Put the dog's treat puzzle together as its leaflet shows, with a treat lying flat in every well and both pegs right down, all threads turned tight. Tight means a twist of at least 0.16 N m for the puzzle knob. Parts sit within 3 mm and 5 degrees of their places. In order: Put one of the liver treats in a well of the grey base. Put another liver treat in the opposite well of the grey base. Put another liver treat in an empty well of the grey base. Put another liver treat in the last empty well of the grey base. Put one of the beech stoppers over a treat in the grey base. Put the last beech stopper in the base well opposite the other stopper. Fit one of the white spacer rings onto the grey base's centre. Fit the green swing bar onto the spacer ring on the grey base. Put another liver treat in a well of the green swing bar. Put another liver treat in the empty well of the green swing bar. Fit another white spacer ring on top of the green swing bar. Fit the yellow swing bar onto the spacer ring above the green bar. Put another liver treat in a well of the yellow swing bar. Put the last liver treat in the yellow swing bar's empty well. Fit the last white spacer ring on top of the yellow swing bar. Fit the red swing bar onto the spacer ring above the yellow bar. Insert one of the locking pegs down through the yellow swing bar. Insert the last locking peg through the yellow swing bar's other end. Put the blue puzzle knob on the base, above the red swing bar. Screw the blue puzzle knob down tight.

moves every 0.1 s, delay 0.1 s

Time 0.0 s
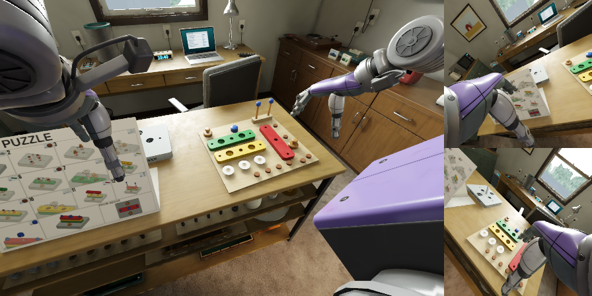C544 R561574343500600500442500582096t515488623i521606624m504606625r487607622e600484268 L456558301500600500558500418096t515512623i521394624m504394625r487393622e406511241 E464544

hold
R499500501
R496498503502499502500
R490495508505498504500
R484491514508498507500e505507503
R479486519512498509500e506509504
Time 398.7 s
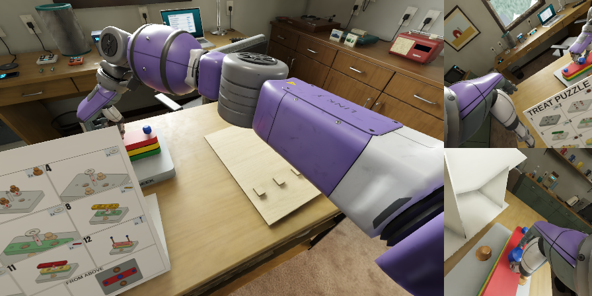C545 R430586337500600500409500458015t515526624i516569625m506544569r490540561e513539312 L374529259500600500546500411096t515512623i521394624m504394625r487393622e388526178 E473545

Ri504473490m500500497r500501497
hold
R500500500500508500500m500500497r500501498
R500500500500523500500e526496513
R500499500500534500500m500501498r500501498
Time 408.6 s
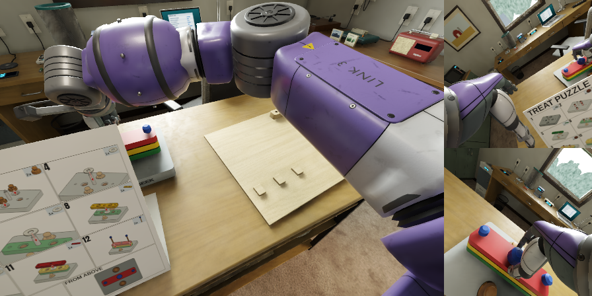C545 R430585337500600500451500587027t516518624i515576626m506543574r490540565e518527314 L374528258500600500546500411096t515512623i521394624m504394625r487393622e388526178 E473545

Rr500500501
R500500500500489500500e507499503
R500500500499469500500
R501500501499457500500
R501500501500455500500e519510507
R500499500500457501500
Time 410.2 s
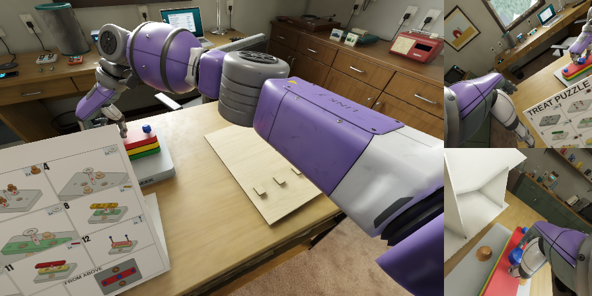C545 R430585337501600500409500459026t516518624i515576626m506543574r490540566e514539312 L374528258500600500546500411096t515512623i521394624m504394625r487393622e388525178 E473545

hold
Ri500499500
Rt499505500i500494500
hold
Ri500494500
Rt500504500i500499500
R500500500t500504500
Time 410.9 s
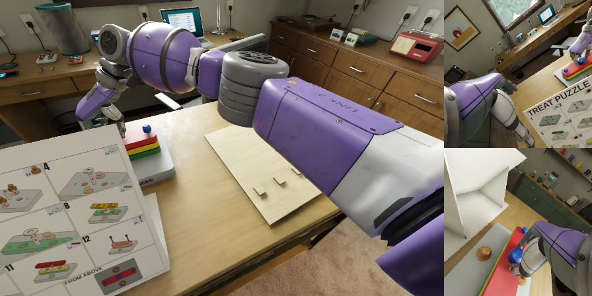C545 R430585337501600500409500459019t515524624i515572626m506543574r490540566e513539312 L374528258500600500546500411096t515512623i521394624m504394625r487393622e388525178 E473545

Rt500499500i500497499
Rt501509498i502486497m500500499r500500499
Rt502520494i503476493m500500497r500500497
Rt502524493i503474492
Rm500500497r500500497
Rt502524493i504475492m500500497r500500497
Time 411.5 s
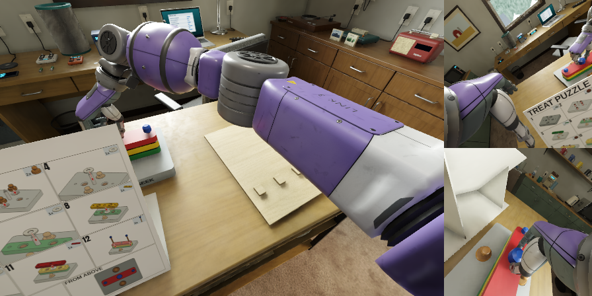C545 R430585336501600500409500458016t515525624i514569625m506543571r490540563e513539312 L374528258500600500546500411096t515512623i521394624m504394625r487393622e388525178 E473545

Ri504474491m500500497
Rt503525492m500500497r500500497
hold
Rm500500497r500501497
R500499501501510500500
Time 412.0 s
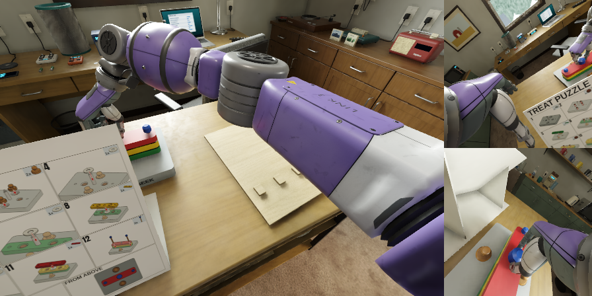C545 R430585336501600500409500458016t515525624i514569625m506543566r490541559e513539312 L374528258500600500546500411096t515512623i521394624m504394625r487393622e388525178 E473545

R500499501501526500500e530494513
R501499500500537500500t501525492i505474491m500501498r500501498
R501499500500540501500t500527491i505472490
R501500500500540501500r500501499
R501499500500540500500t502526491m500501499r500501499e506475501
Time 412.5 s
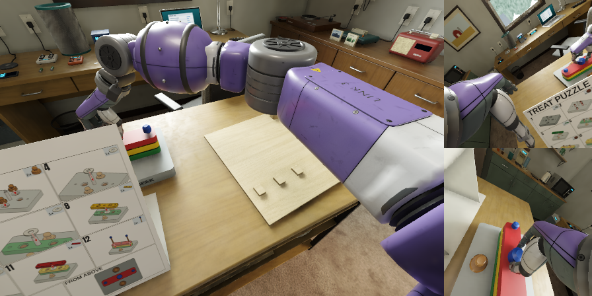C545 R430585336501600500402501519016t513526624i516569625m506544563r490542556e526533318 L374528258500600500546500411096t515512623i521394624m504394625r487393622e388526178 E473545

R500499501500540500500
R501500501500539500500
R501499502501540500500t508527491
R502500503501540499500e476488490
R501500500500488500500t511526492
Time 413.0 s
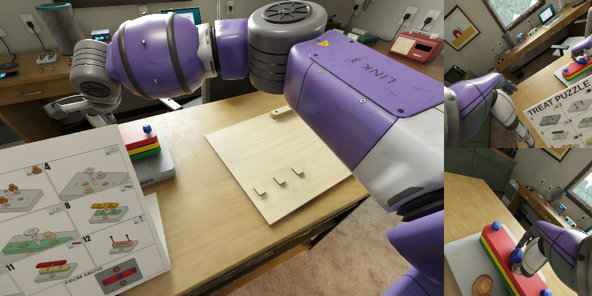C545 R430585337500600500440500580015t510526623i517568625m506545563r490543555e520525315 L374528259500600500546500411096t515512623i521394624m504394625r487393622e388526178 E473545

R500500498
hold
hold
hold
R500500499500500500500
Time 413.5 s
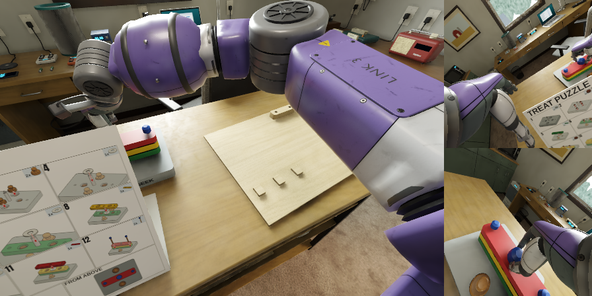C545 R430585337500600500422500563016t516526624i515568625m506545563r490543555e524526317 L374528259500600500546500411096t515512623i521394624m504394625r487393622e388526178 E473545

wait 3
Rt502519494i503480494
Rt501506499i501494499
Rt500499500i500501500
R499500499t500499500i500501500
Rt500498500i500501500
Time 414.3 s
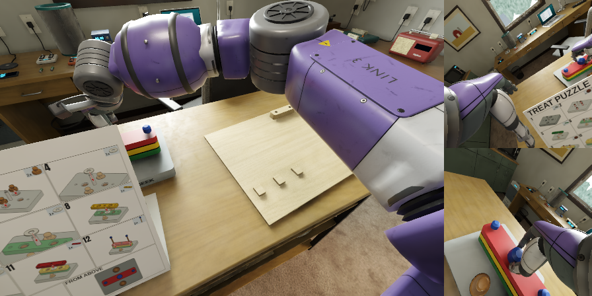C545 R430585337500600500422500563020t515523624i515571626m506545563r490543555e524526317 L374528259500600500546500411096t515512623i521394624m504394625r487393622e388526178 E473545

Rt500498500i500501500
Rt500494500i500505500m500499502r500499502
Ri500505500m500499506r500499505
Ri500503500m500498507r500499505
Rm500499507r500499505
Rm500500505r500499505
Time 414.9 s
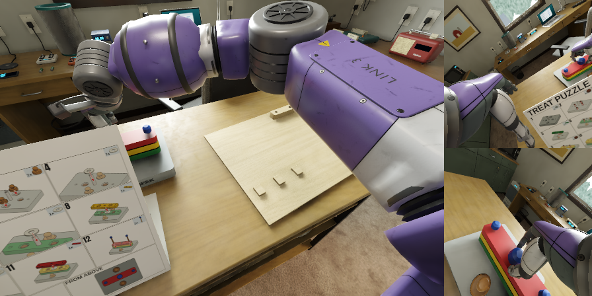C545 R430585336500600499422500563026t515518624i515576626m506543570r490541561e524526317 L374528259500600500546500411096t515512623i521394624m504394625r487393622e388526178 E473545

Rm500500504r500499505
hold
hold
R499500499499483500500
R499500498499467500500
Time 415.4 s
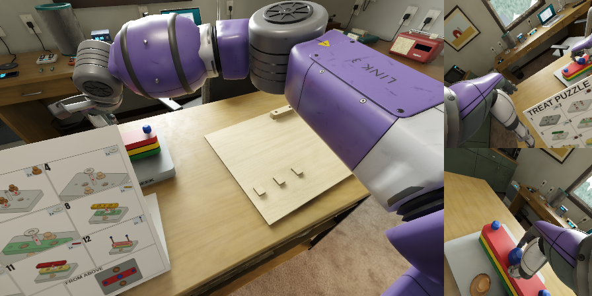C545 R430585336500600499420501560027t515518624i515576626m506543574r490540566e525527317 L374528259500600500546500411096t515512623i521394624m504394625r487393622e388526178 E473545

R500500499500461501500
R500500500500461501500
R500500500500462501500
R500501500500464501500
R500501500500477501500
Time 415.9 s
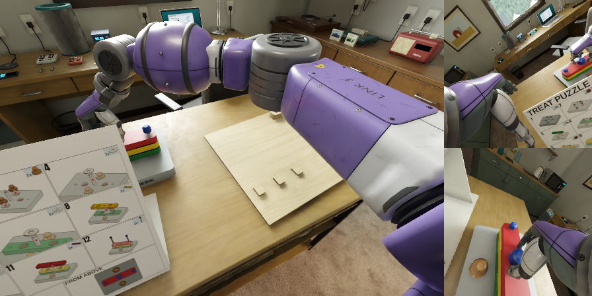C545 R430585336500600499401500488027t515518624i515576626m506543574r490540566e522538316 L374528259500600500546500411096t515512623i521394624m504394625r487393622e388526178 E473545

hold
hold
hold
hold
hold
R501500501
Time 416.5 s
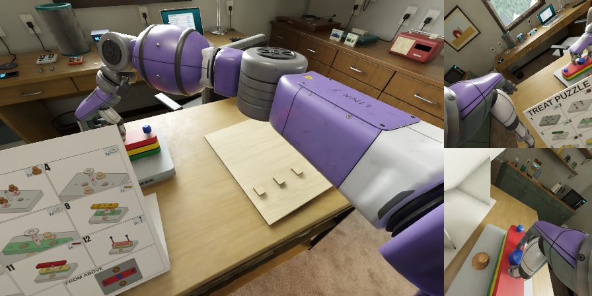C545 R430586336499600499402499481027t515518624i515576626m506543574r490540566e521539316 L374528259500600500546500411096t515512623i521394624m504394625r487393622e388526178 E473545

hold
R500500501
hold
hold
Rt500502501i500496500
Rt500505501i500494500
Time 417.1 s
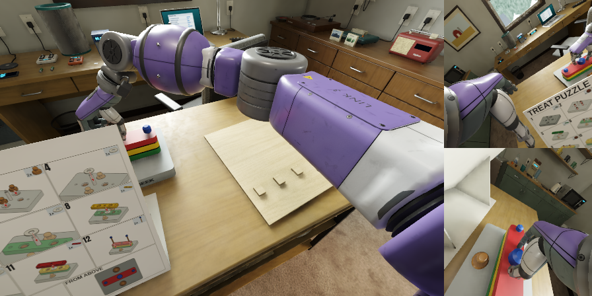C545 R430585336499600499402499481027t515518624i515576626m506543574r490540566e521539316 L374528259500600500546500411096t515512623i521394624m504394625r487393622e388526178 E473545

Rt500505500i500494500
Rt500506500i500494500
Rt500506500i500493500
Rt500505499i501494499
Rt500514496i502486496m500500498r500500498
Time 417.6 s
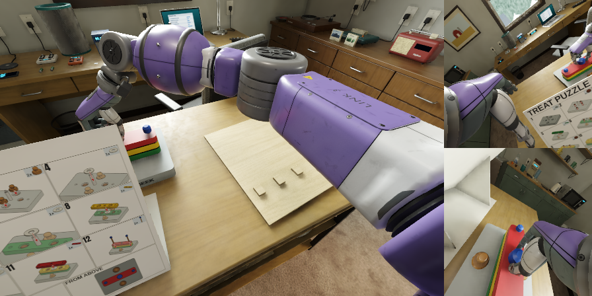C545 R430586336499600499402499481017t515524624i515568626m507543573r490541565e521539316 L374528259500600500546500411096t515512623i521394624m504394625r487393622e388526178 E473545

Rt502523493i504477492m500500497r500500497
Rt502526492i504474491m500500497
Rt502527491i504473490m500500497r500500497
Rm500500497r500500497
Rt501519495i503480494m500500497
Rt500514497i502485496m500500497r500501497
Rm500500497
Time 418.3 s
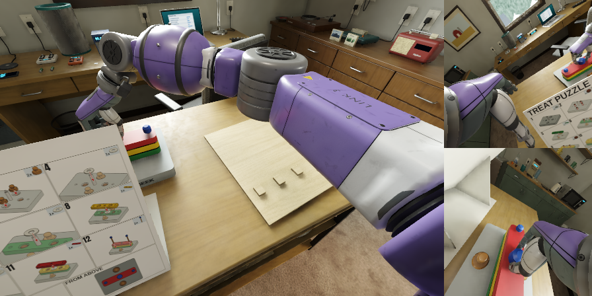C545 R430586336499600499402499481016t516524624i516568626m507543568r490541560e521539316 L374528259500600500546500411096t515512623i521394624m504394625r487393622e388526178 E473545

Rt500513497i501486496m500500497r500501497
Rm500500497
R500499500
Rt500515496i502485496m500501498r500501499
hold
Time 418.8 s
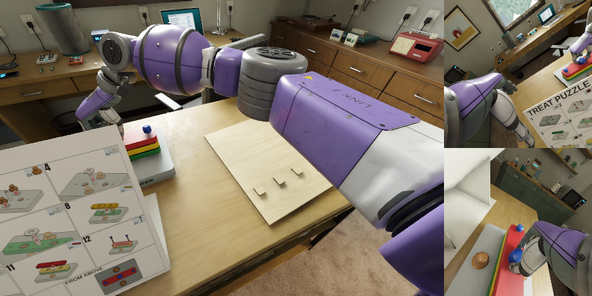C545 R430586336499600499402499481017t515524624i515568625m507544563r490543556e521539316 L374528259500600500546500411096t515512623i521394624m504394625r487393622e388526178 E473545

hold
R500499500500506500500t501517496i503483495m500501500r500501499
R500499500500513500500e510491504
R500499500500516500500t502518496i503482495
R500499500500516500500
R500499500500516500500t504514497i501486496
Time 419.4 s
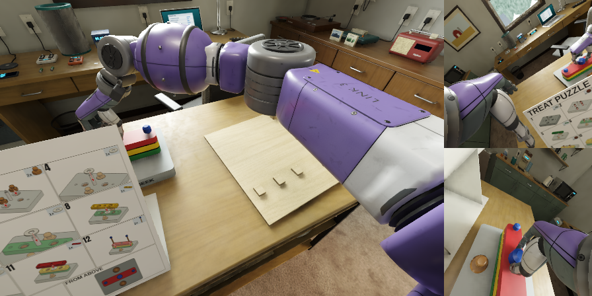C545 R430586336499600499400499499017t513524624i516567625m507545563r490544555e525535317 L374528259500600500546500411096t515512623i521394624m504394625r487393622e388526178 E473545

R501499500500516499500t506517496i501484496
R501499500500516499500t508520495i502482495
R501499500500516500500t508523494i502479493
R500500500500495500500t508524493i502478492
R500500500t510523493
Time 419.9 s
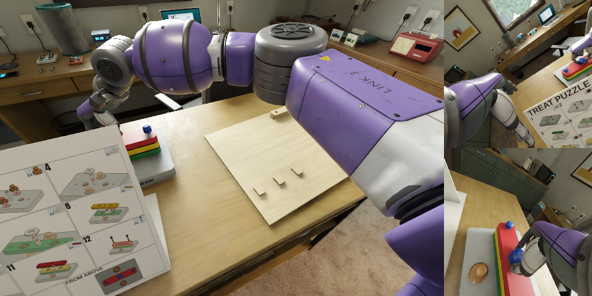C545 R430586336500600499403500525016t510525624i516567626m507545563r490544555e526533318 L374528259500600500546500411096t515512623i521394624m504394625r487393622e388526178 E473545

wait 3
Rt505514497i502486497
Rt501502500i500498500
Rt500499500i500501500
Rt500499500i500501500
Rt501498500i500501500
Rt501498500i500502500
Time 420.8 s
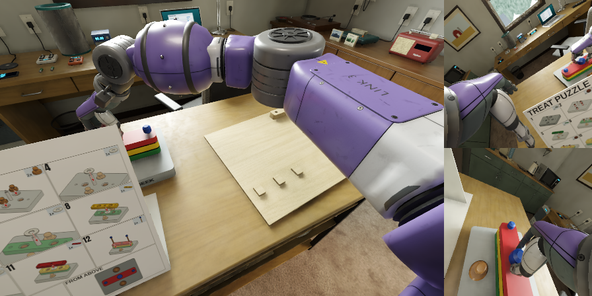C545 R430586336500600499401500515020t513522624i515570626m507545563r490544555e526533318 L374528259500600500546500411096t515512623i521394624m504394625r487393622e388526178 E473545

Rt501494500i500507500m500499503r500499503
Rt501496500i500506499m500499506r500497506
Rt501497500r500497506
Rt501500500i500501500m500500506r500498506
Rt501500500m500500506r500500505
hold
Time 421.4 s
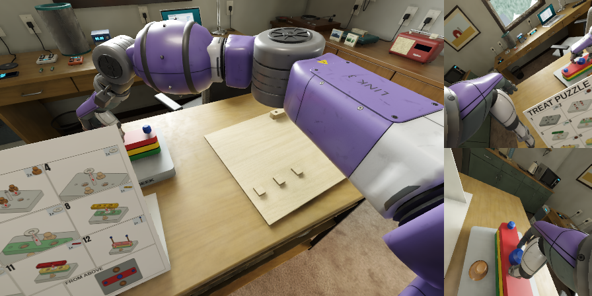C545 R430586336500600499401500515027t514518624i515576625m507544570r490540563e526533318 L374528259500600500546500411096t515512623i521394624m504394625r487393622e388526178 E473545

Rr500500502
hold
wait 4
R499500499
hold
R500500500
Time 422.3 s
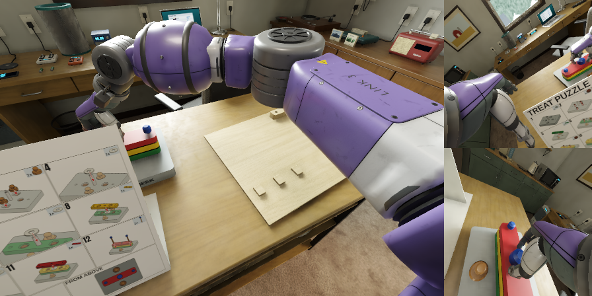C545 R429586336500600499401500515027t514518624i515576626m507544574r490540566e526533318 L374528259500600500546500411096t515512623i521394624m504394625r487393622e388526178 E473545

hold
Rt500499500i500501500
Rt500497500i500502500
R500498500
R500495500t501498500
R500490500
R501483501500503500500
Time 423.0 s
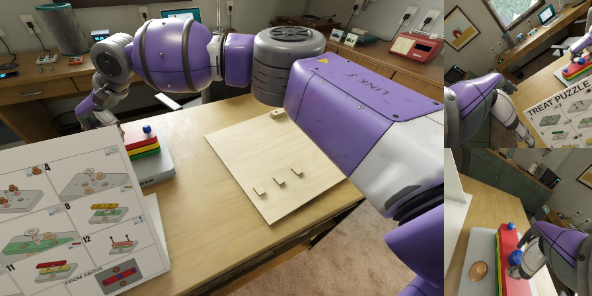C545 R430582336500600499401500516030t515515624i515578626m507544574r490540566e526532318 L374528259500600500546500411096t515512623i521394624m504394625r487393622e388526178 E473545

R502477502500507500500
R505474504500511500500
R509473508500515500500e510476500
R512473511500517500500
R514474512500517500500
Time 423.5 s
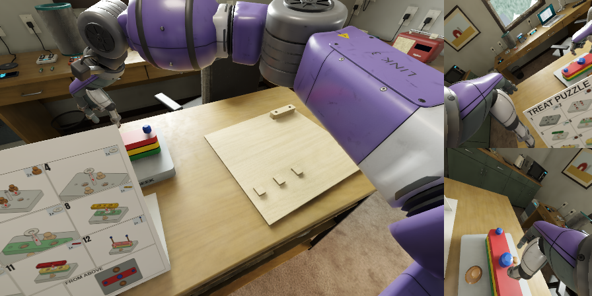C545 R434568340499600499408500540030t515515624i515578626m507544574r490540566e530522318 L374528258500600500546500411096t515512623i521394624m504394625r487393622e388526178 E473545

R515476512500517500500
R515477513500516499500
R515477514501516499500
R516478514501516500500
R516482514500515500500
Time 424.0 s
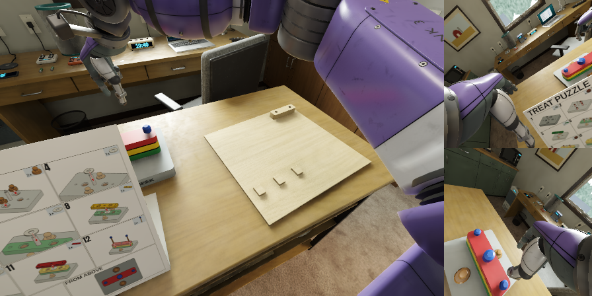C545 R443556347499600500425499566030t515515624i515578626m507544574r490540566e535513317 L374528259500600500546500411096t515512623i521394624m504394625r487393622e388526178 E473545

R514488512500513499500
R510496509500510499500
R505503505500506500500e502496499
R502505502500503500500
hold
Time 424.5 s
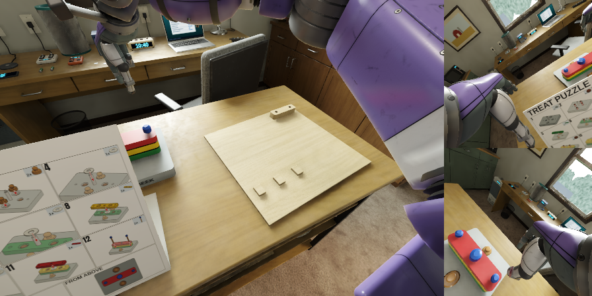C545 R446555350500600500434500575030t515515624i515578626m507544574r490540566e537510316 L374528258500600500546500411096t515512623i521394624m504394625r487393622e388526178 E473545

hold
hold
hold
hold
hold
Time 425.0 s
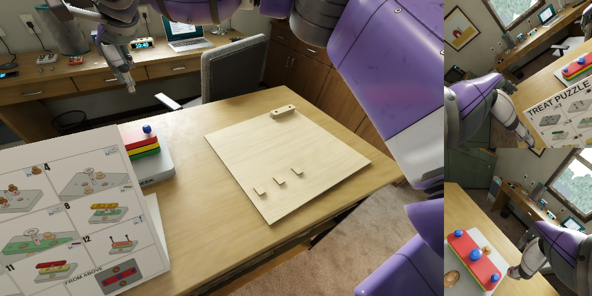C545 R446555350500600500434500575030t515515624i515578626m507544574r490540566e537510316 L374528258500600500546500411096t515512623i521394624m504394625r487393622e388526178 E473545

hold
hold
hold
hold
hold
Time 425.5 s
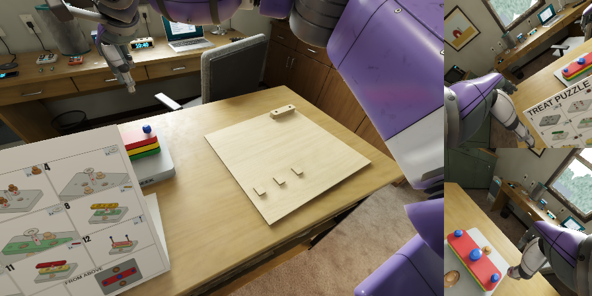C545 R446555350500600500434500575030t515515624i515578626m507544574r490540566e537510316 L374528258500600500546500411096t515512623i521394624m504394625r487393622e388526178 E473545

done
